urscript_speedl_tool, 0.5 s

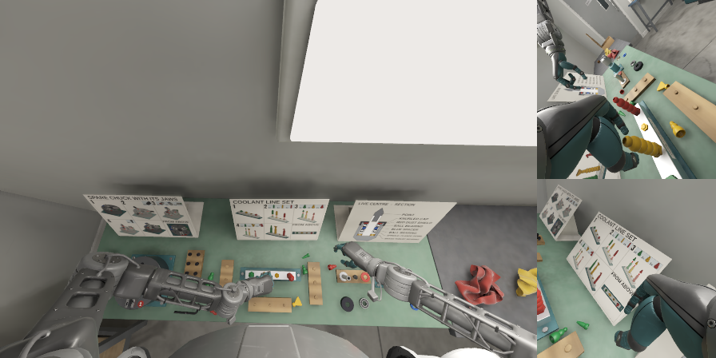R 290 793 -27, -18 98 -10, -47 0 89, 19, tips 15 24 124, 15 70 125, 7 44 74, -10 40 66. L -22 861 -116, 0 97 25, -100 0 0, 20, tips 15 -22 124, 15 -71 125, 7 -43 74, -10 -40 66. Base. Head 0 69. Camera 1817, 0 93 36, 100 0 0

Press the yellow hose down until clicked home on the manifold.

speedl(in_tool([0.000, 0.000, 0.000, 0.00, 0.00, 0.00]), a=5) # right
rq_move(205) # right
set_thumb([0.000, 0.000, 0.000]) # right
set_index([0.000, 0.000, 0.000]) # right
set_middle([0.000, 0.000, 0.000]) # right
set_ring([0.000, 0.000, 0.000]) # right
speedl(in_tool([-0.002, 0.001, 0.000, -0.01, 0.40, 0.01]), a=5) # left
rq_move(201) # left
set_thumb([0.000, 0.000, 0.000]) # left
set_index([0.000, 0.000, 0.000]) # left
set_middle([0.000, 0.000, 0.000]) # left
set_ring([0.000, 0.000, 0.000]) # left
set_base([0.000, 0.000, 0.000])
set_head([0.00, 0.00])
